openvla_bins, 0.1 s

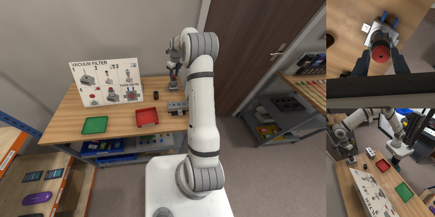R 80 -241 852, 1 62 79, 79 -49 37, 40. Camera 657, 0 -61 -79

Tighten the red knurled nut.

128 129 128 128 100 90 93
